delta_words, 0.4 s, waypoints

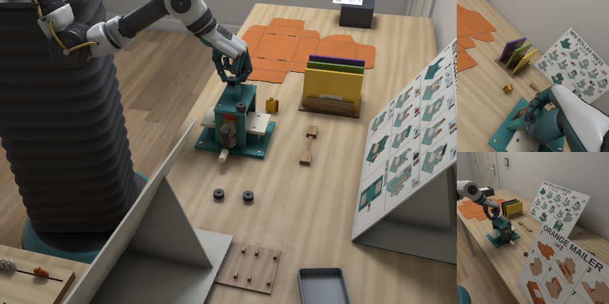R -1 584 1052, -1 100 0, 99 1 -12, 15, tips 16 32 124, 24 61 125, 7 63 124, -10 40 59, -21 40 54. Base. Camera 720, -1 61 79, 100 1 0

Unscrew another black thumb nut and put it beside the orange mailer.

R right 1 tipaway 1 ccw 43 close 15t500518494i499491497m500494498r500501498l500501498 B500500500
